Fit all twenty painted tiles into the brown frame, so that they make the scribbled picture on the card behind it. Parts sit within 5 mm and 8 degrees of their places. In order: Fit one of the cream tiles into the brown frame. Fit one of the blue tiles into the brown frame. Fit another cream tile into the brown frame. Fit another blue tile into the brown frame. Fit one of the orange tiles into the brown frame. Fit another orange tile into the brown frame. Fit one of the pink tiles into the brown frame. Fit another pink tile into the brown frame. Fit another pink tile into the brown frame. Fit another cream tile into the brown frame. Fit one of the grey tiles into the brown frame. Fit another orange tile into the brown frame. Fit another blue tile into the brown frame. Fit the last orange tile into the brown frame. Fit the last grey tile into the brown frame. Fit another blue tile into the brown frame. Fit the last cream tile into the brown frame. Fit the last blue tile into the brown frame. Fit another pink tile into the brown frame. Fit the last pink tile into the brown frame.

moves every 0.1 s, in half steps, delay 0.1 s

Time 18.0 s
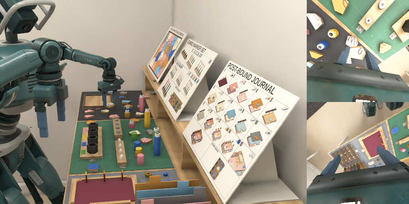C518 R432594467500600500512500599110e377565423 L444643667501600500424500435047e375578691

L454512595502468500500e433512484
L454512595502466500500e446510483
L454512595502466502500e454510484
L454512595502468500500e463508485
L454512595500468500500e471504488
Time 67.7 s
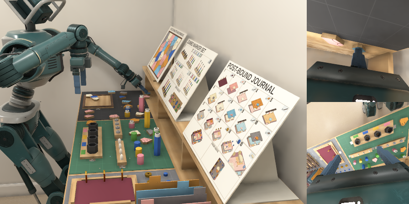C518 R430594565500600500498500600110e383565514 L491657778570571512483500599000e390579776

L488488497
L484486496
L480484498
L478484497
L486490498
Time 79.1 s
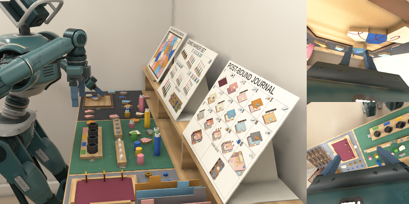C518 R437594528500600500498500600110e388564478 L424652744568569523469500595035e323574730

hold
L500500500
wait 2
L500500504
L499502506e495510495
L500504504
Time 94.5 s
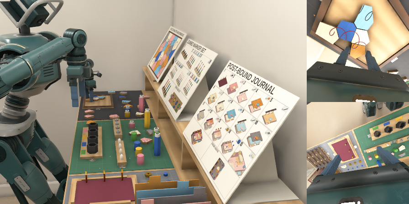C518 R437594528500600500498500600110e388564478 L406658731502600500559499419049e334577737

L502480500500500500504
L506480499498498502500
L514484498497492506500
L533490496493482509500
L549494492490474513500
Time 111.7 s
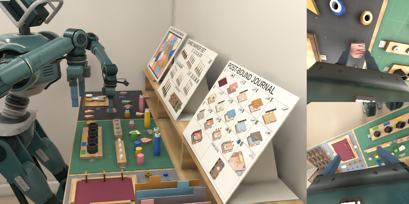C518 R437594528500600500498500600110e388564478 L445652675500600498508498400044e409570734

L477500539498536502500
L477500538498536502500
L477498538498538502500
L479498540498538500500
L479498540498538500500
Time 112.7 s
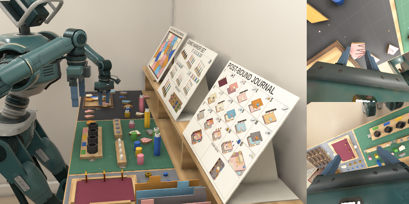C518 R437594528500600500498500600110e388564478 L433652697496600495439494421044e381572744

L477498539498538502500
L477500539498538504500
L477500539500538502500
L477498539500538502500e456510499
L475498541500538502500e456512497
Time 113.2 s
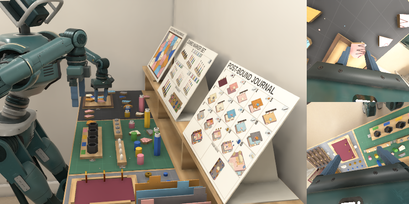C518 R437594528500600500498500600110e388564478 L426651708493600496415492447044e369573745

L477498539500538504500e460512497
L477498539500538504500e464508498
L477500539500536502500e466504496
L475500541500538502500
L477502539500536502500
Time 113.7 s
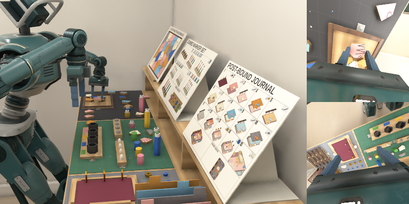C518 R437594528500600500498500600110e388564478 L419651719490599498402490481044e358575744

L480506534500532502500
L487508525500522502500
L492506515500514502500
hold
hold
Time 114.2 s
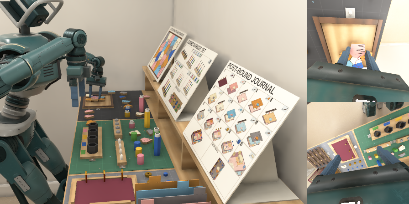C518 R437594528500600500498500600110e388564478 L415652726488599501401488503044e352576743

hold
L498504500
L498508502500500498500
L498510502
L500512500
L500512500
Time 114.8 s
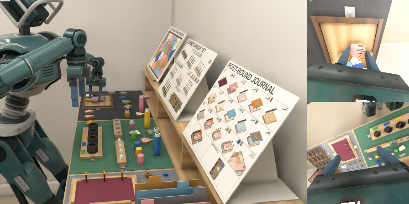C518 R437594528500600500498500600110e388564478 L415654726489599501401489503045e352575743

L500510500
L500508500
L500508500
L500506500
L500504500
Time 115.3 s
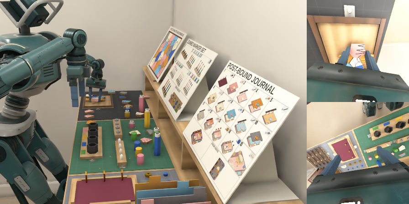C518 R437594528500600500498500600110e388564478 L415657726489599501401489503044e353575743

hold
hold
L500502500500500500510
L500502500500500500508
L500500500
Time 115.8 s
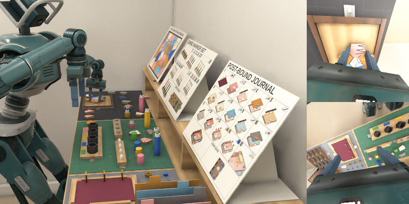C518 R437594528500600500498500600110e388564478 L415657726489599501401489503049e353575743

hold
hold
hold
L500490500
L500482500500502500505
L503484494
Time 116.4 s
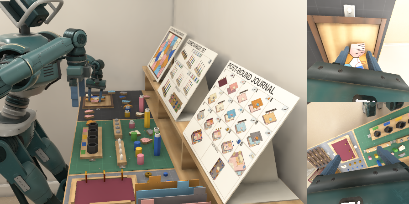C518 R437594528500600500498500600110e388564478 L415656726489599501401489503053e353575743

L507488489502504500500
L520486470504514499500
L532482450504524499500
L540484434504530499500
L545486425506534497500
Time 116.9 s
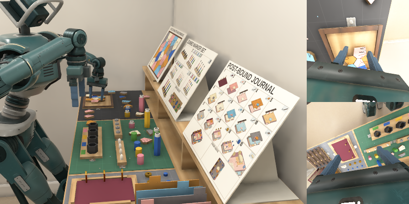C518 R437594528500600500498500600110e388564478 L419652719490599504402489514058e359574744

L548486419507536495500
L550486420507536495500
Re498500500 L548486419505536495500e609482481
L548486417505536495500
L548484419505536495500
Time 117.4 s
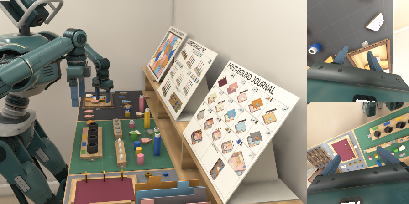C518 R437594528500600500498500600110e388564478 L432648697497599513411491545058e386571743

L548486419503536494500
L550486418503536492500
L550488418503536492500e590484440
L550490418503536492500e582482438
L552492418503536492500
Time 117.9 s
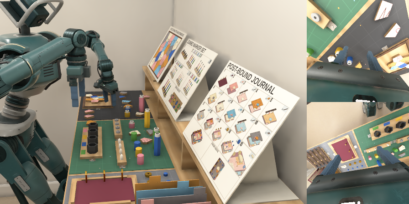C518 R437594528500600500498500600110e388564478 L446644675508598517432493573058e414566731

L550498418501536492500
L551500416501536492500
L551500414501536492500
L551500412499536492500
L551500414499538492500
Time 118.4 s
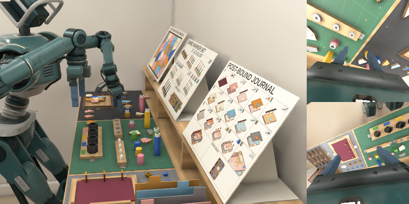C518 R437594528500600500498500600110e389564478 L461643651521597514460495592058e432565712

L551498414499538492500e534496434
L551500414499536492500
L551500416499536492500
L551500416497536492500
L551500416497536492500
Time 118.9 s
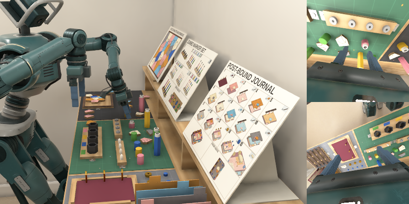C518 R437594528500600500498500600110e388564478 L475643627531595505495497600058e442566693

L551500416495538491500
L549502413495538493500
L546510417495536493500
L543518425495532493500
L533538444497524496500
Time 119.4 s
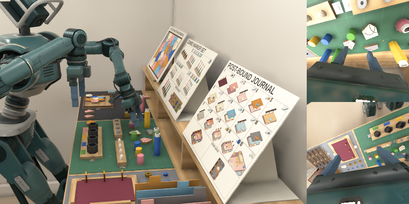C518 R437594528500600500498500600110e388564478 L489644603536593490529499596058e446570676

L521550464499516496500
L510544485
L504528497
L500514502498500500500
hold
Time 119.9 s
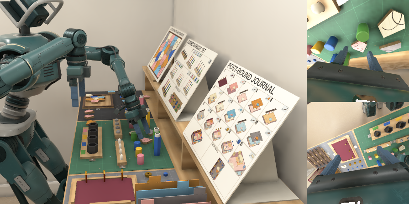C518 R437594528500600500498500600110e388564478 L494654594537591484542499591058e446578668

hold
hold
hold
L502506498
L504512497
L507516495
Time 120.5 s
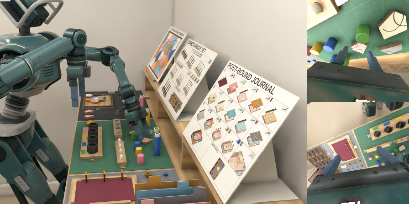C518 R437594528500600500498500600110e388564478 L495655594537591483542500591058e446579668

L507516495
L506512497500498500500
L506506499
L502504498
L500502498
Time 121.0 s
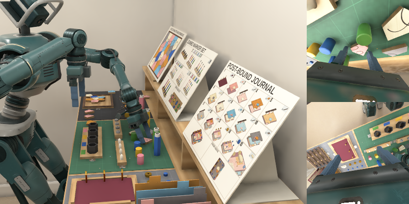C518 R437594528500600500498500600110e388564478 L496658593537591483541500591058e446581666

hold
hold
L500500500500500500493
hold
L500500500500500500493
L500500500500500500493
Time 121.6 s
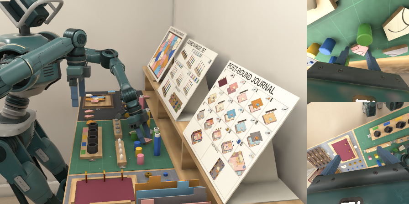C518 R437594528500600500498500600110e388564478 L496659593537591483541500591050e446581665

hold
L500500500500500500493
hold
L500500500500500500493
L500500500500500500504
L498494502
L496488501
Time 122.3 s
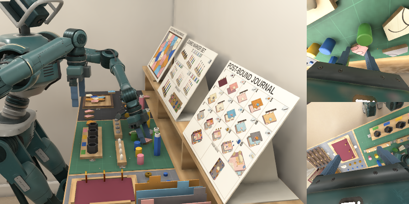C518 R437594528500600500498500600110e388564478 L496659593537591483541500591045e446581665

L493484505
L491484507
L489486507
L489488505
hold
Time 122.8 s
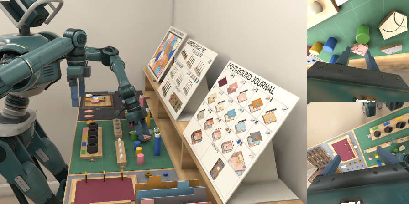C518 R437594528500600500498500600110e388564478 L494655594538591483541500591045e446579668

L500498502
hold
hold
L500484500
L498466502
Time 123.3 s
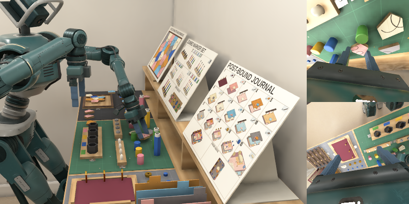C518 R437594528500600500498500600110e388564478 L493654595537591483541500591045e446578669

L495446511500498500500
L489436527500494500500
L475454557498484502500
L463482584498478502500
L460498596498476502500
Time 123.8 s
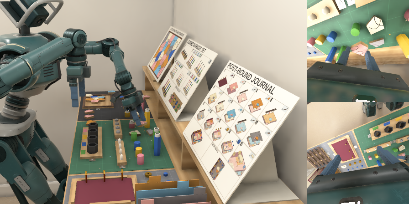C518 R437594528500600500498500600110e388564478 L489641604539591485533501594045e446569678

L460502600498474502500
L460502600498472502500
L458504600498472502500e466490582
L457504602498474502500e460490580
L458502600498474502500
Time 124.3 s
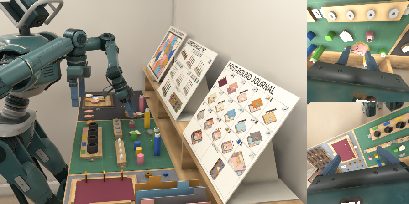C518 R437594528500600500498500600110e388565478 L477641631541591493509504600045e438566702

L455500601498474500500
L456500597498474500500
L464500578500478502500
L474502561500484502500
L477502554500486500500
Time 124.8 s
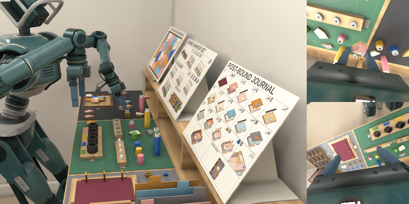C518 R437594528500600500498500600110e388565478 L466641656541591500487506599045e424566722

L475500555498486500500
L469500573498482500500
L461502592498476500500
L456504599498474500500e399506554
L456508599498474500500
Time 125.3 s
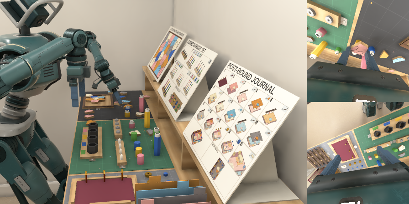C518 R437594528500600500498500600110e388565478 L457641677541591506469508595045e406568736

L458510598498474500500
L456512597498474500500
L458512600498474500500
L458514600498474500500
L458514600500474498500
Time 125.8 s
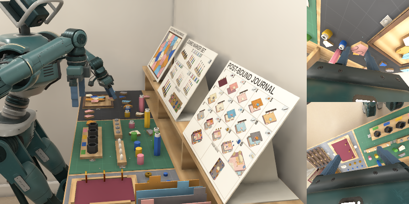C518 R437594528500600500498500600110e388564478 L445644704539591513447511584045e373573745

L456512597500474498500e395520487
L456510599498474498500
L456512597498474498500
L454512599498474500500
L456512599498474500500e436508476
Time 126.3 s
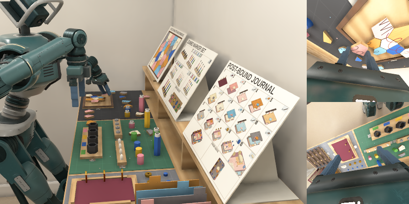C518 R437594528500600500498500600110e388564478 L432648732537591521428513568045e344577741

L456514597498474498500e449512476
L459514590500476498500e462506481
L470514563500482498500
L484512534500490500500
L494508513
